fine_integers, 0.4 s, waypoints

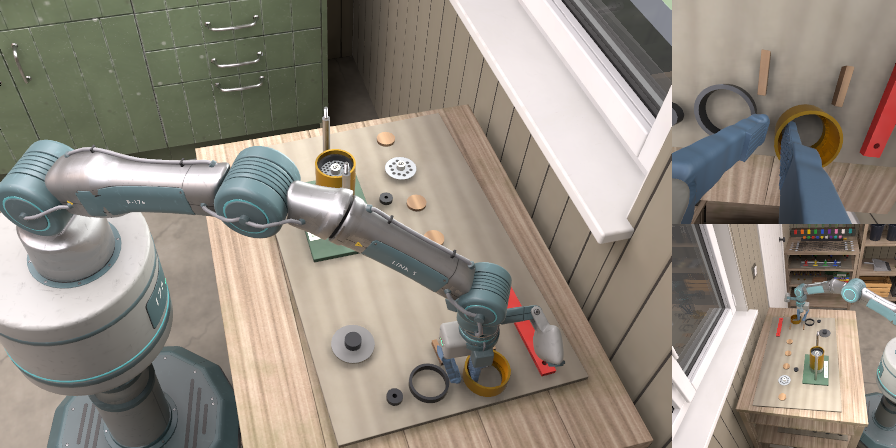R 761 -238 44, 6 1 -100, 99 10 6, 20. Base. Camera 492 -837 1182, 3 64 -77, 100 -4 0
76075,-23840,4383,20784,22974,735,2005,0,0,0

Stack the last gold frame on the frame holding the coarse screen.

75915,-23837,3576,20867,22888,747,0,-2,5,0
